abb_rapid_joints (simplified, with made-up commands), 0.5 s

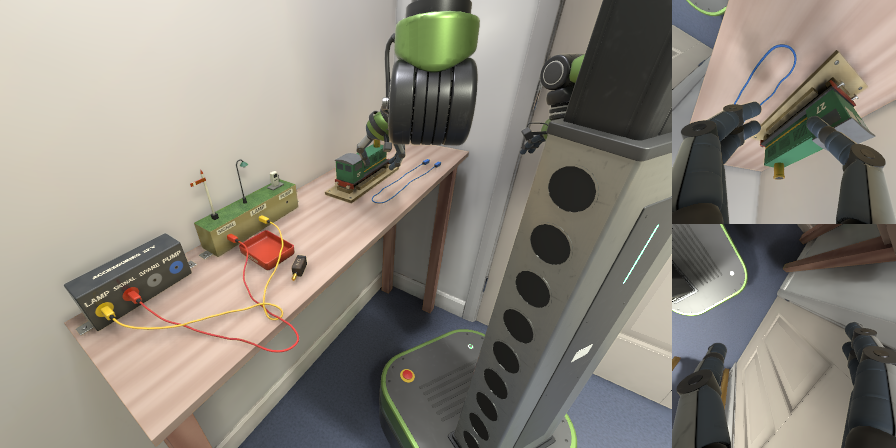R joints 4 -44 123 3 -100 18, 177 -241 85, 28 -17 -94, 89 -32 32, 126, tips 0 -75 146, 12 74 147, -12 74 147. L joints -35 -23 111 -48 -79 -70, 375 134 106, 34 -9 -94, 46 88 8, 51, tips 0 34 145, 12 -33 147, -12 -33 146. Torso joints 816. Base. Camera -360 559 464, 78 -30 -55, -39 -92 -5
T_ROB_R: MoveAbsJ [3.8,-43.6,122.6,3.0,-100.1,17.6], v10, fine, tool0;
T_ROB_R: g_MoveTo 126.1;
T_ROB_R: Set_thumb [0.0,-74.9,145.6];
T_ROB_R: Set_index [11.5,73.7,146.7];
T_ROB_R: Set_middle [-11.5,73.7,146.7];
T_ROB_L: MoveAbsJ [-35.0,-23.1,111.3,-47.5,-79.1,-70.4], v10, fine, tool0;
T_ROB_L: g_MoveTo 50.5;
T_ROB_L: Set_thumb [0.0,34.4,145.4];
T_ROB_L: Set_index [11.5,-33.0,146.7];
T_ROB_L: Set_middle [-11.5,-33.4,146.4];
Set_torso [815.8];
Set_base [0.0,0.0,0.0];

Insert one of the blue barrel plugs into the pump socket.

T_ROB_R: MoveAbsJ [3.9,-43.6,122.5,2.9,-100.1,17.5], v10, fine, tool0;
T_ROB_R: Set_index [11.5,73.6,146.7];
T_ROB_R: Set_middle [-11.5,73.6,146.7];
T_ROB_L: MoveAbsJ [-40.8,-16.8,107.0,-46.5,-79.7,-73.1], v100, fine, tool0;
T_ROB_L: g_MoveTo 50.7;
T_ROB_L: Set_index [11.5,-33.9,146.7];
T_ROB_L: Set_middle [-11.5,-33.9,146.4];
Set_base [0.0,-0.9,0.0];
